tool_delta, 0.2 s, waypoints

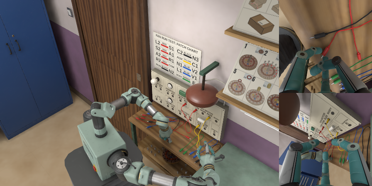R 309 1341 1104, 5 0 100, 0 100 0, 39, tips 0 -28 146, 24 14 146, -24 14 147. L 100 1524 1339, 16 96 21, 59 -26 76, 29, tips 0 -28 102, 17 -10 147, -17 -9 147. Base. Camera 1551, -4 63 78, 100 7 0

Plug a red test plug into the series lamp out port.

R500500500500500500501t500500500i500500500m500499499 L533500480500495519501t500500500i500500500m500500500 B500500500
